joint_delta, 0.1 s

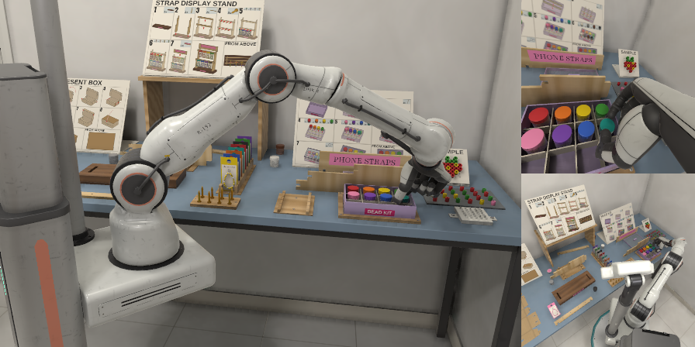R joints 27 45 71 34 64 -80, 765 -157 37, -4 37 -93, 97 24 5, 13, tips 24 41 155, 25 90 157, 9 62 95, -14 59 85, -31 57 77. Torso joints 401. Base. Camera -269 -929 543, 54 77 -34, 82 -57 1

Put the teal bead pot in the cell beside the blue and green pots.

R500500500500500500498t499501499i500499500m500500500r500500500l501500500 B500500500
